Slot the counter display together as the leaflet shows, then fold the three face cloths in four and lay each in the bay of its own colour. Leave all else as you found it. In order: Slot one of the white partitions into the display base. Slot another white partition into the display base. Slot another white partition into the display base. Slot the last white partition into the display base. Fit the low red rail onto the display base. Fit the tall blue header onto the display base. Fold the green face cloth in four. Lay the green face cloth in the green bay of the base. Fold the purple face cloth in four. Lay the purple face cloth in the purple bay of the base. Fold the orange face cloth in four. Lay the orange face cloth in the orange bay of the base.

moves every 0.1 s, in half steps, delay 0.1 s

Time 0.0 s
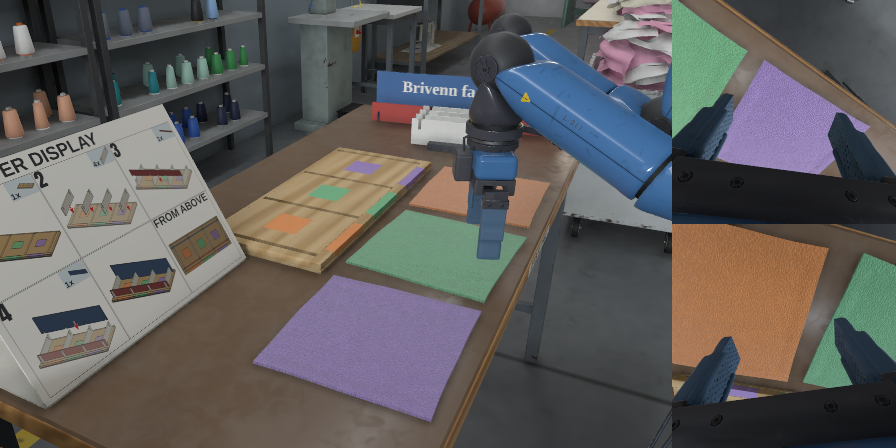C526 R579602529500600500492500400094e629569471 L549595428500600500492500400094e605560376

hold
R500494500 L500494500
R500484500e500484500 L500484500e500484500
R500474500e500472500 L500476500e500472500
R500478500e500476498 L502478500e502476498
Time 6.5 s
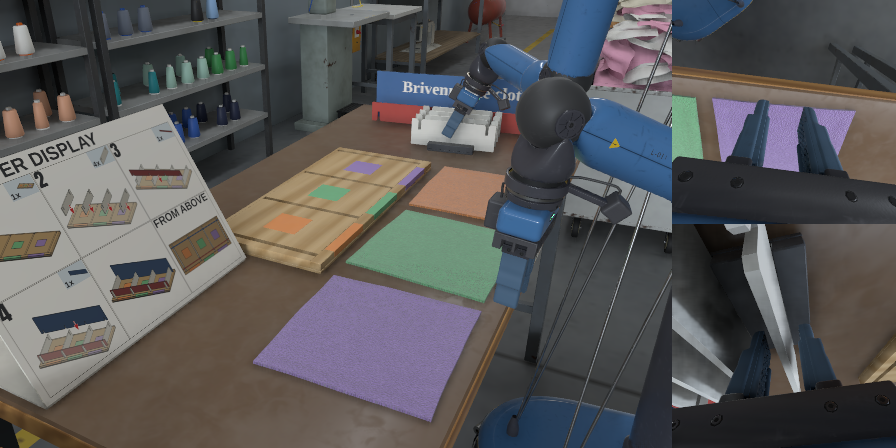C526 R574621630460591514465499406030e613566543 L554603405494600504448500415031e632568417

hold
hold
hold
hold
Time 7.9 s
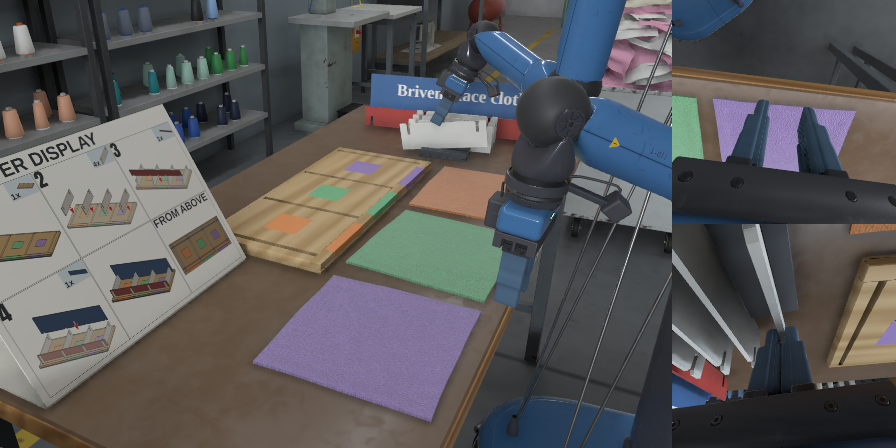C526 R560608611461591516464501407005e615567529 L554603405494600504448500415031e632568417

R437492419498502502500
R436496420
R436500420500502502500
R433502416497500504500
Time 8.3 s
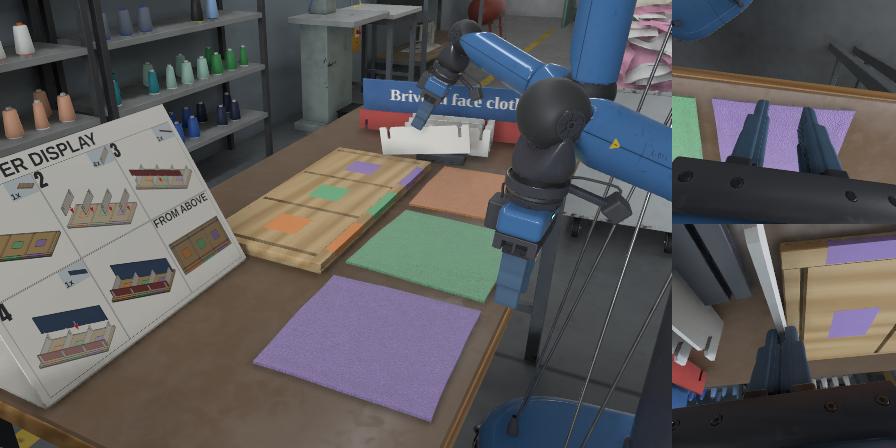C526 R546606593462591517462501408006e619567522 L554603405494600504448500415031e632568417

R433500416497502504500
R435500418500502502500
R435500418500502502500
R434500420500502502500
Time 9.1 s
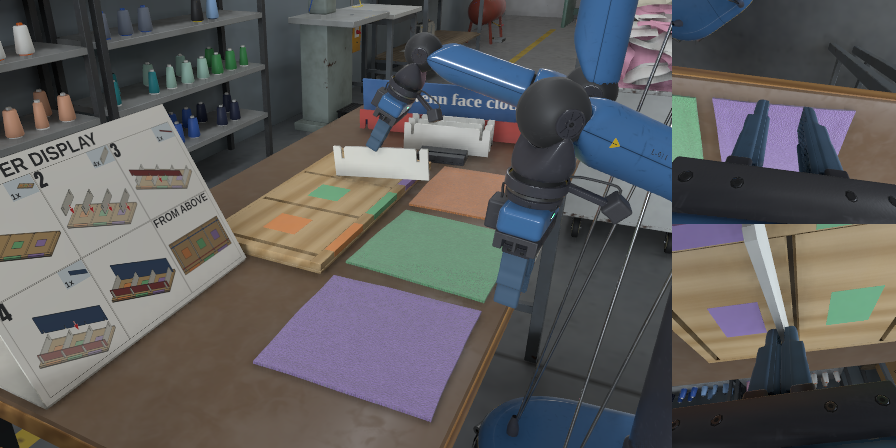C526 R516607557460590519458501409005e615567525 L554603405494600504448500415031e632568417

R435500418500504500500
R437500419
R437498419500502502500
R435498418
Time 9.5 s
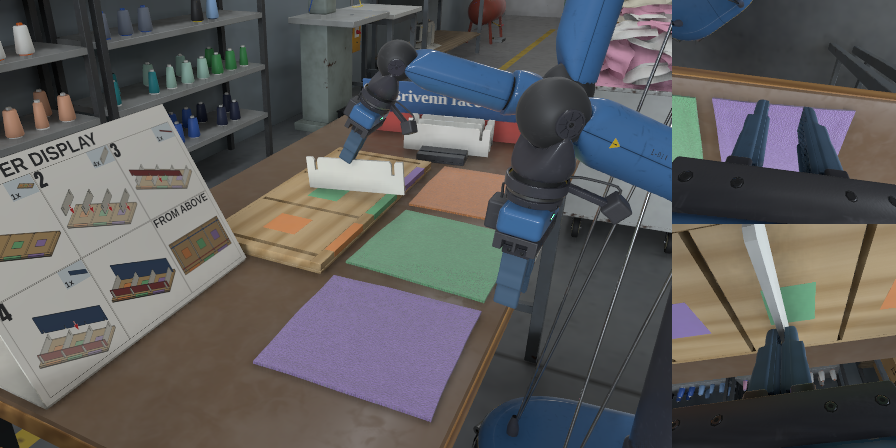C526 R502607539460589521456501410005e603566524 L554603405494600504448500415031e632568417

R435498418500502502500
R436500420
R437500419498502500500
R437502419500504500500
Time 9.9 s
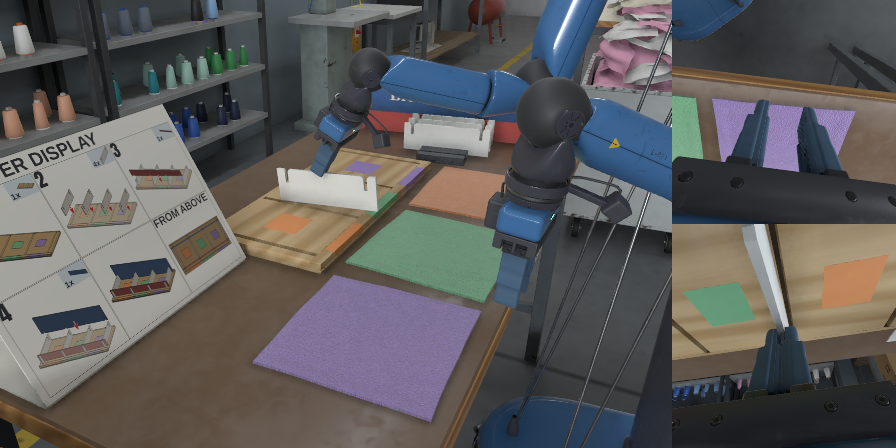C526 R487607521460589522454501411005e588562519 L554603405494600504448500415031e632568417

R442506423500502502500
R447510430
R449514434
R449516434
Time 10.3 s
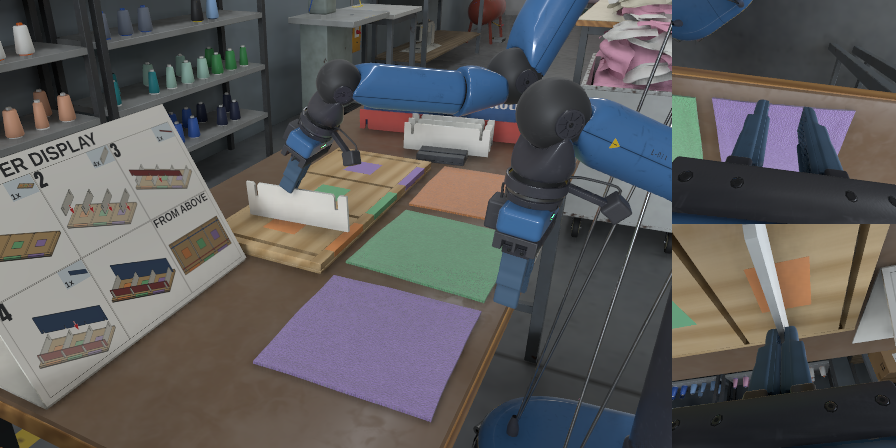C526 R474609504459588523453501412005e574555511 L554603405494600504448500415031e632568417

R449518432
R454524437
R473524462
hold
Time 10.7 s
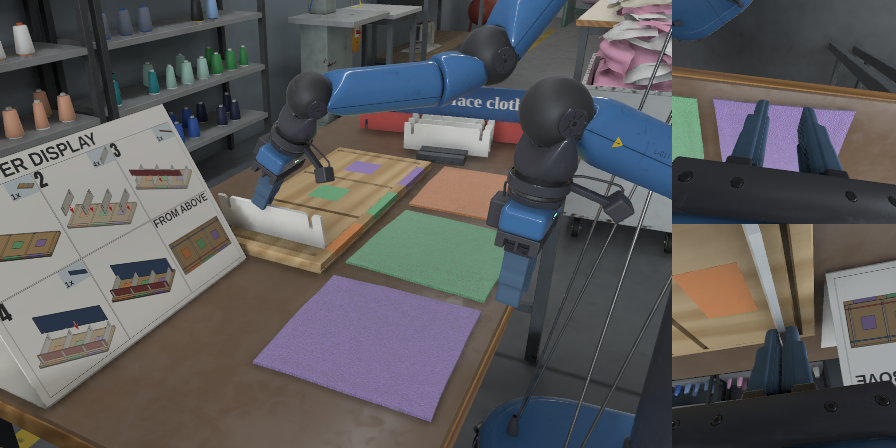C526 R464611491459588524453502412008e561545504 L554602405494600504448500415031e632567417

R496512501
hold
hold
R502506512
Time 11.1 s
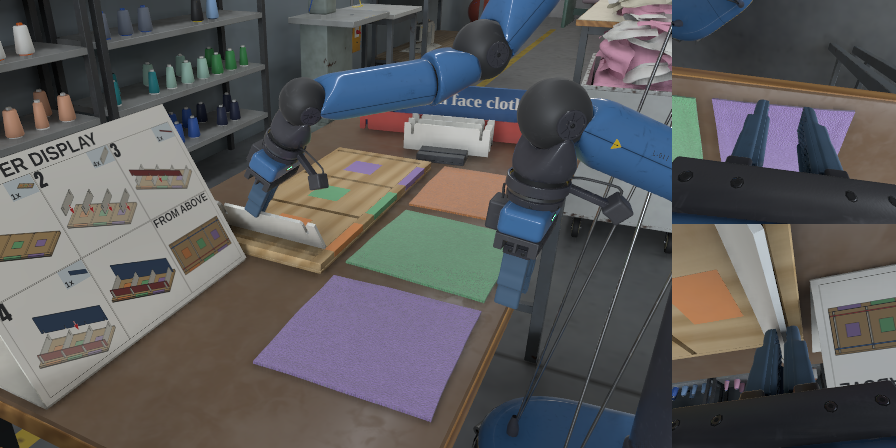C526 R464611489459589522453501412008e561545503 L554603405494600504448500415031e632568417

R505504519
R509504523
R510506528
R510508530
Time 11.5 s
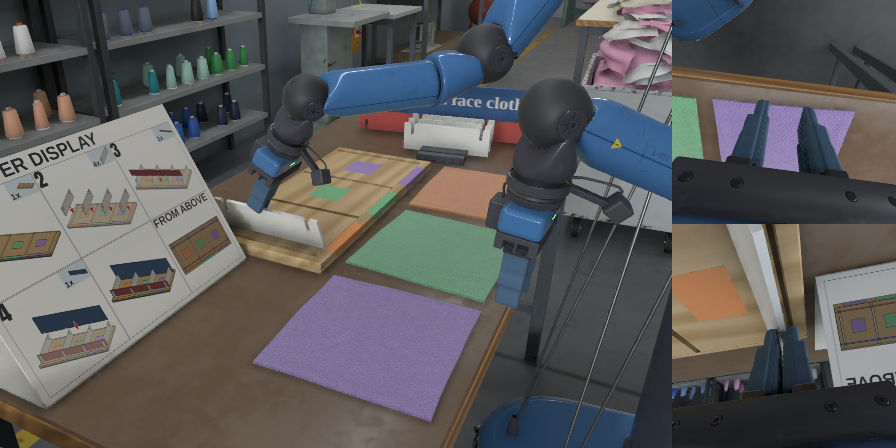C526 R465610492459589522453500411007e564548506 L554603404494600504448500415031e632567417

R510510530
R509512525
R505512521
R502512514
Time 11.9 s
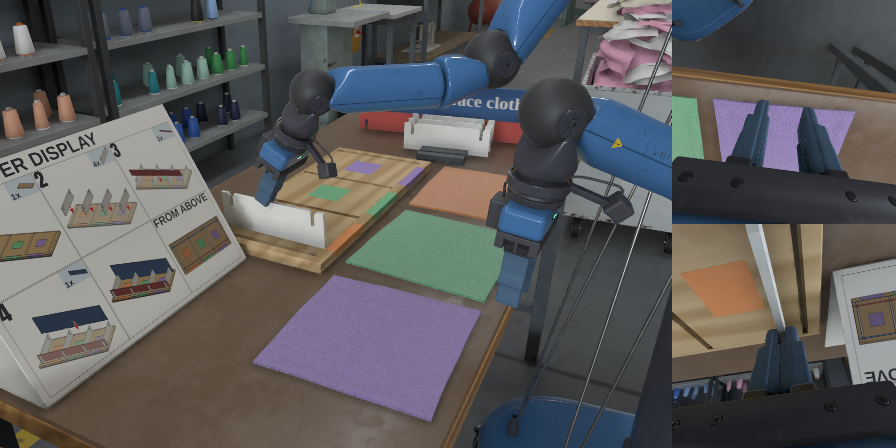C526 R467610496459589522453500412005e567551508 L554602405494600504448500415031e632568417

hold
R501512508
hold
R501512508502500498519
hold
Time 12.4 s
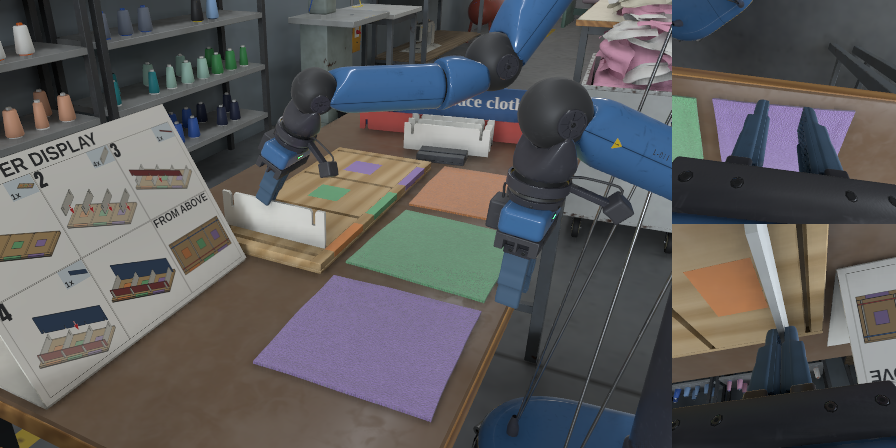C526 R467610497459589522453500412005e567551508 L554602404494600504448500415031e632568417

hold
hold
hold
hold
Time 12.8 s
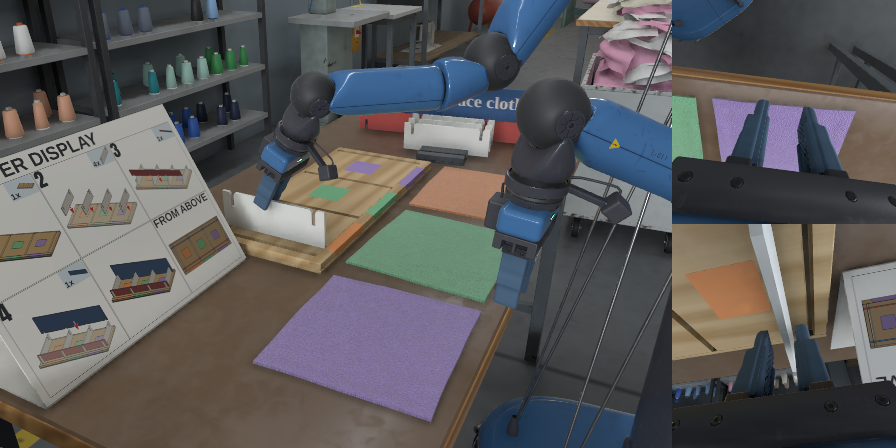C526 R467611498460589522453501412024e567551509 L553603405494600504448500415031e632568417

hold
hold
hold
hold
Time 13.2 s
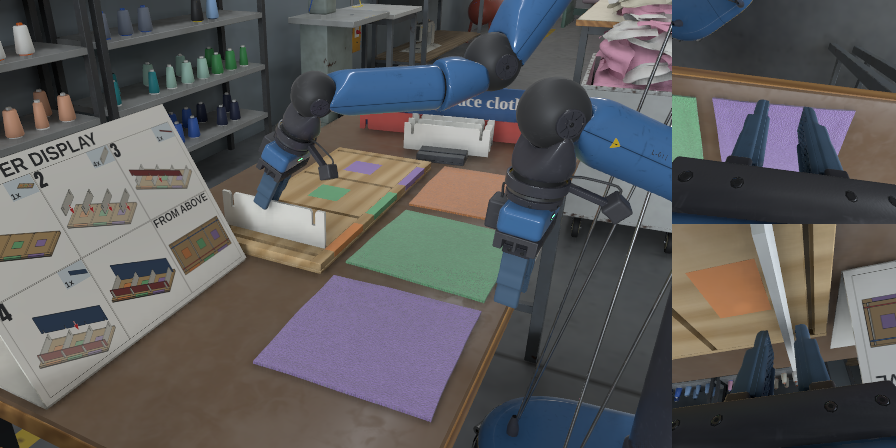C526 R468611498460589522453501412024e567551509 L554602405494600504448500415031e632568417

R501524494496500497500
R503544490493500493476
R503532492
hold
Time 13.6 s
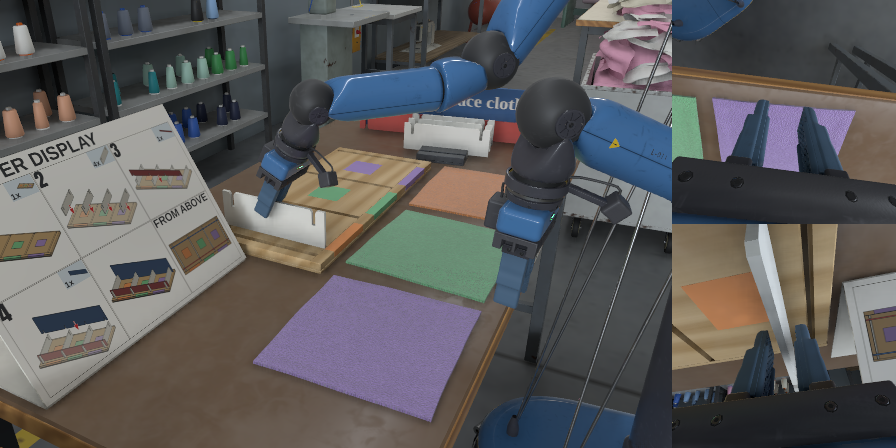C526 R468617497462591520453500412024e565549508 L554603405494600504448500415031e632568417

hold
hold
R502500500
hold
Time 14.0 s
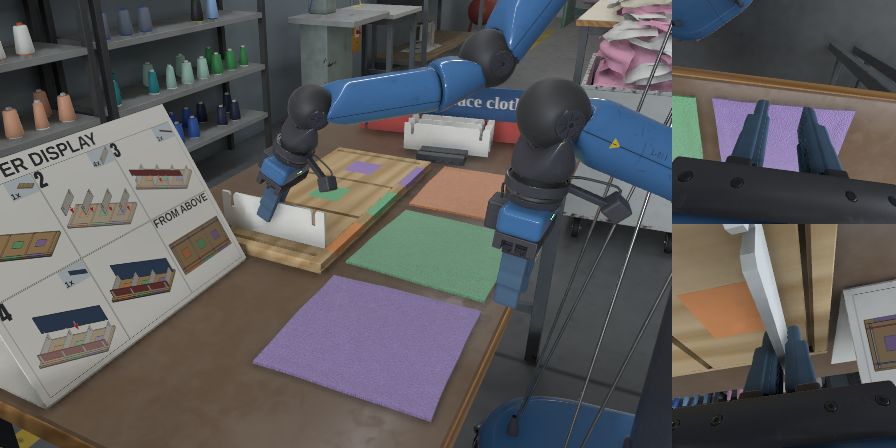C526 R468617497462591520453500412010e565550508 L554603405494600504448500415031e632568417

hold
R500480500
R498464498
R494472487502500502500
R487488476501500504500
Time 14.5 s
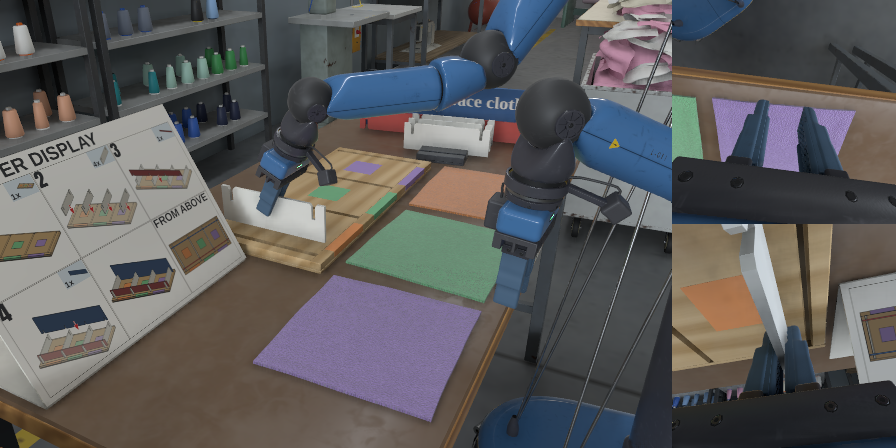C526 R468613496462590520453500412010e565550508 L554603405494600504448500415031e632568417

R482494471503500505500
R482496473503500505500
R488498482
hold
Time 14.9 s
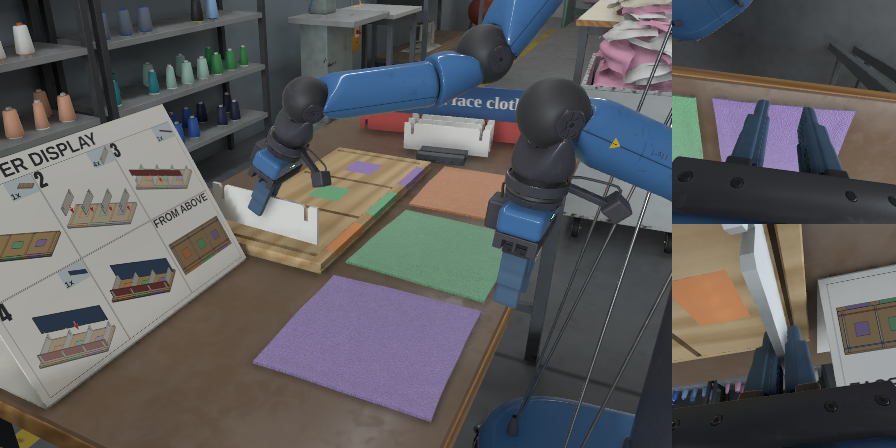C526 R464612490459589522453500412010e562546504 L554603405494600504448500415031e632568417

R502498500
hold
R502502500
R500514500
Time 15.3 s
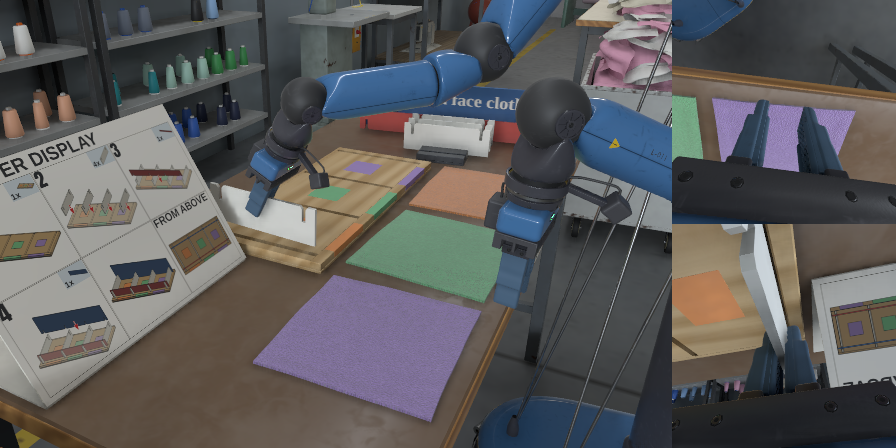C526 R464612490459589521453500412010e562546504 L554603405494600504448500415031e632568417

R500524502498498502500
R500522502
R502516500
R504508499
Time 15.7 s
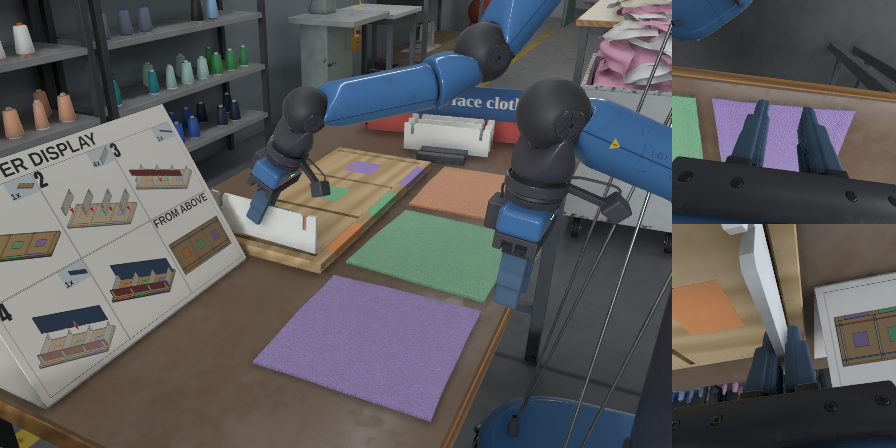C526 R464616490458589520454499411010e562546504 L554603405494600504448500415031e632568417

R506506497
R504510499500500498500
R502512498501500496500
R500516500499500494500
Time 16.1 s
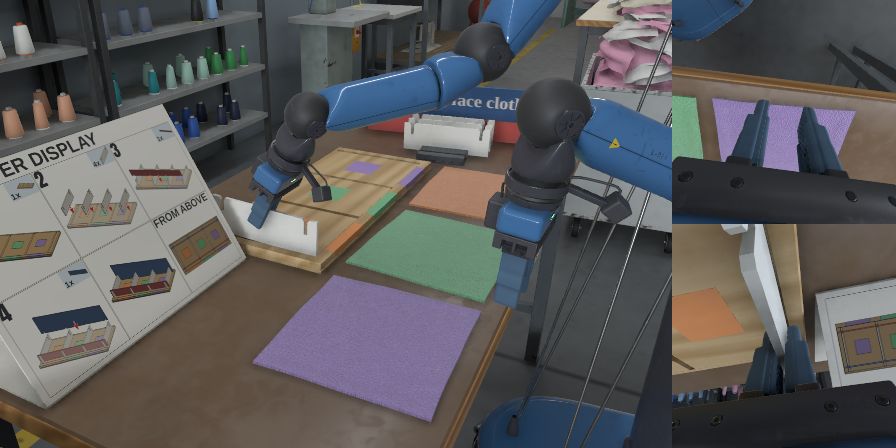C526 R464618490458589520454499411010e562546504 L554603405494600504448500415031e632568417

R498516502497500494500
R500510502497500495500
hold
hold
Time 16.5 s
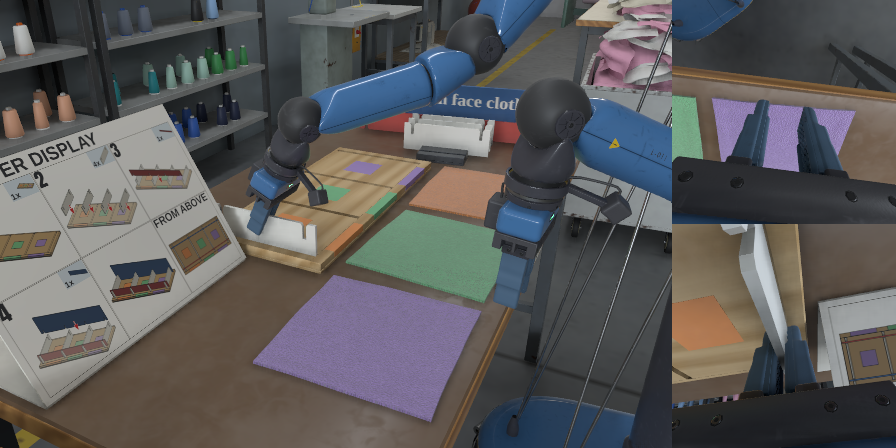C526 R464621490462591519453499412010e558543504 L554603405494600504448500415031e632568417

R500502500500500500520
hold
hold
hold
hold
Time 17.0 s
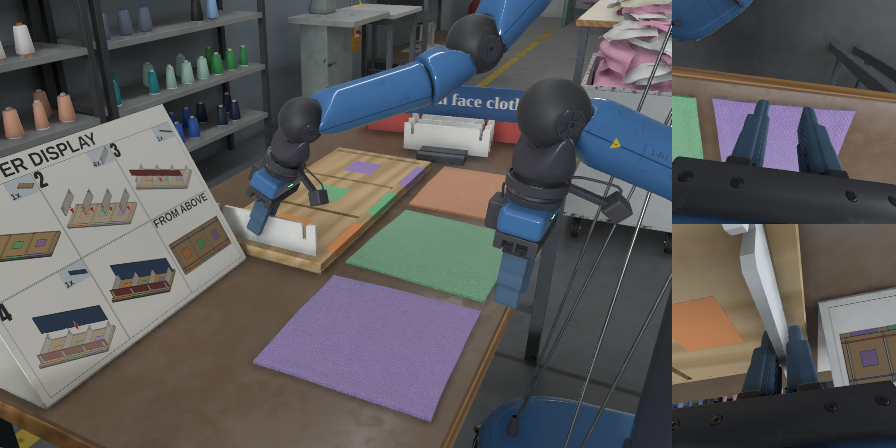C526 R464621490462591519453499412027e558543504 L554603405494600504448500415031e632568417

hold
hold
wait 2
R500452500
R505410507
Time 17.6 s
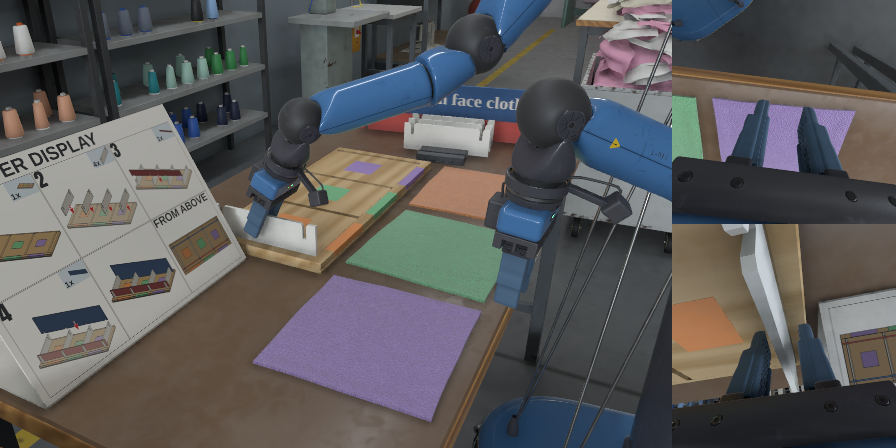C526 R464620490462591519453499412030e560544504 L554603405494600504448500415031e632568417

R527426536500498500500
R549462569
R560486589500498498500
R562496593
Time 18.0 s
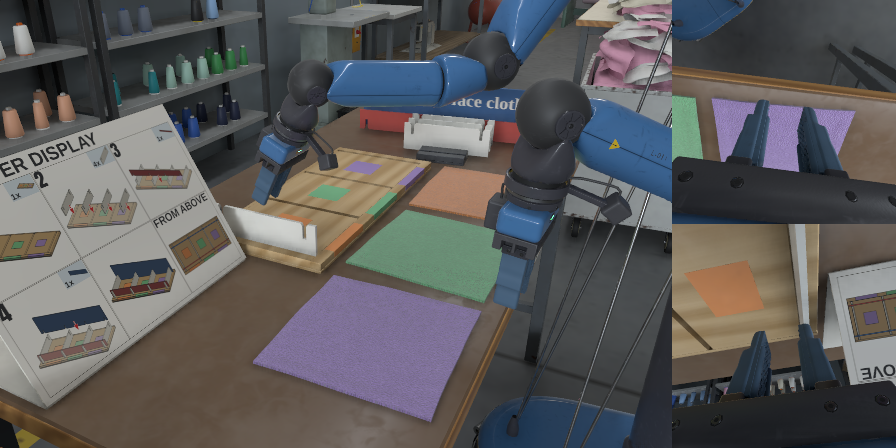C526 R471606500462591518455499411030e572555512 L554603404494600504448500415031e632568417

R562500593500498500500
R562500593
R564500592502498500500
R564498592
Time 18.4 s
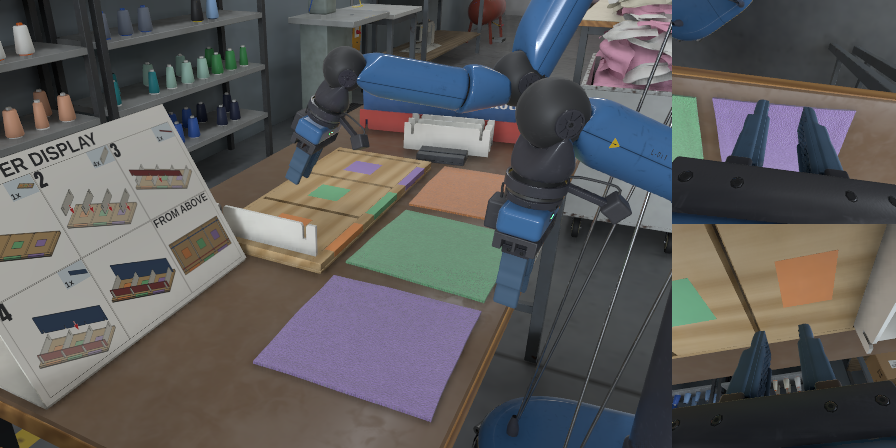C526 R485606520461591517456498410030e588563521 L554603405494600504448500415031e632568417

R564498592500498498500
R562500591500498498500
R562500591502498500500
R560500591502498500500
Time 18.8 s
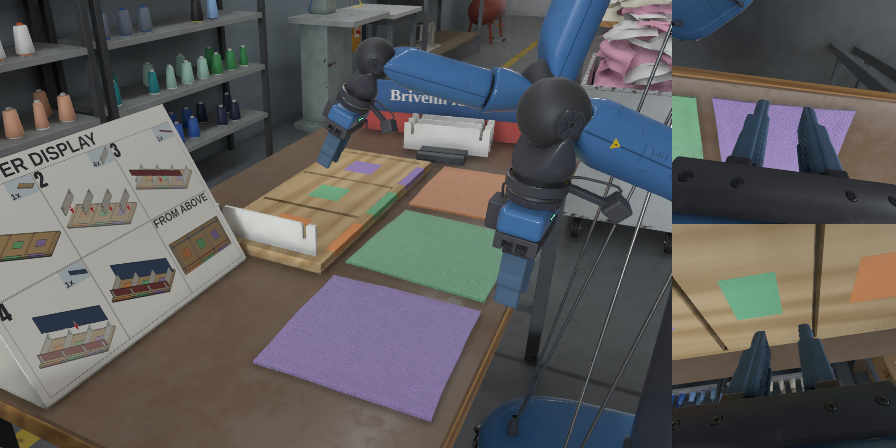C526 R499606541461591516458499409030e602566526 L554603405494600504448500415031e632568417

R560500589
R562498589500498500500
R562498591
R562500591502498498500
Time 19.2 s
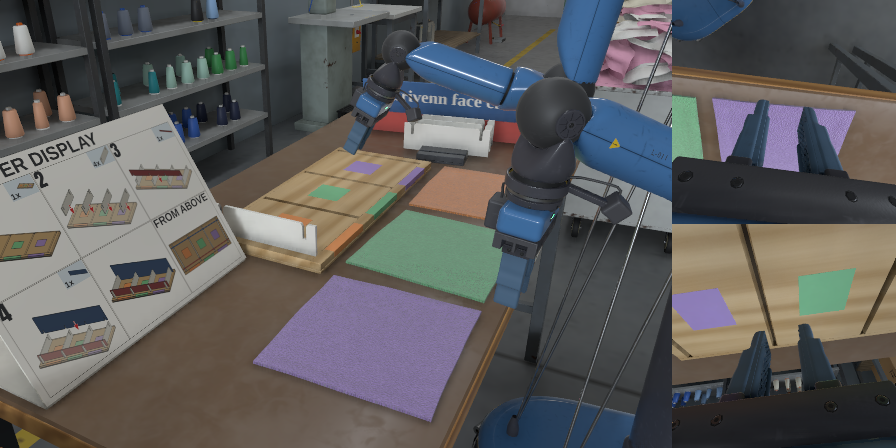C526 R513606561460591516460498408030e611567526 L554603405494600504448500415031e632568417

R562500589502498498500
R565498588
R567498586500498500500
R571500585
